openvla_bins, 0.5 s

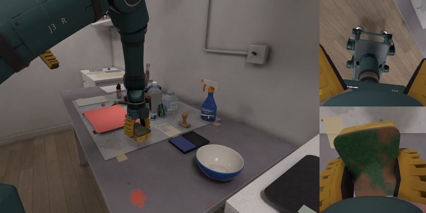R -86 93 685, 0 93 36, 74 -24 62, 50. L -428 -137 626, 0 93 36, 98 8 -19, 87. Camera 427, 0 -93 -36

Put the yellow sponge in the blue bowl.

136 125 125 128 128 128 138 128 128 128 128 128 128 254
